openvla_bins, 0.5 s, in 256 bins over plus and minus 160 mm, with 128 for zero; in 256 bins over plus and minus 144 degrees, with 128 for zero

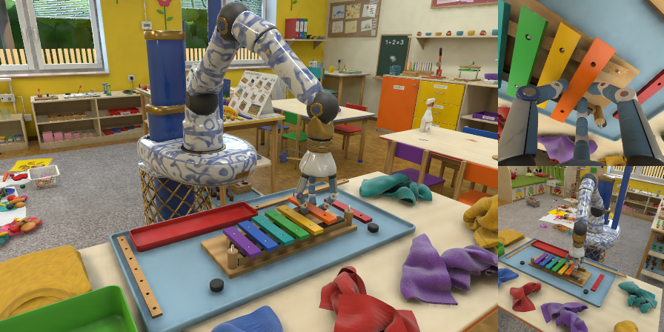R 167 102 885, -2 94 33, 85 -16 51, 28, tips 0 -30 147, 16 11 145, -13 10 146. Base. Camera 466, 1 -94 -34

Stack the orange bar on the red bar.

173 96 158 128 128 128 24 128 128 128 128 128 128 128 128 128 128 128 128
